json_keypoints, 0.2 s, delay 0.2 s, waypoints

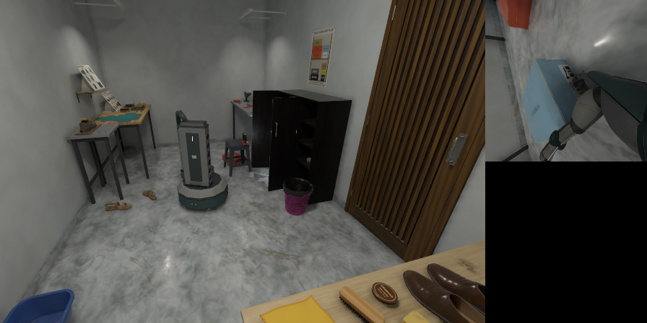R 686 299 93, 69 72 12, 47 -31 -82, 96, tips 15 -33 109, 21 126 109, 5 130 108. Base. Camera -2070 -864 1460, 90 17 -41, 19 -98 0
{"arm": {"points": [603.6, 213.0, 78.0, 658.4, 317.1, 140.8, 713.4, 281.0, 45.2], "thumb": [14.9, -32.7, 109.1], "index": [20.9, 126.4, 108.7], "middle": [4.5, 129.5, 108.4]}, "base": [0.0, 0.0, 0.000]}

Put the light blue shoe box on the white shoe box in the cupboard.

{"arm": {"points": [604.3, 215.0, 87.0, 680.8, 298.6, 157.1, 716.3, 276.3, 49.0], "thumb": [16.4, -1.7, 124.2], "index": [20.9, 106.4, 118.3], "middle": [4.1, 117.6, 113.6]}, "base": [0.1, 0.0, 0.000]}
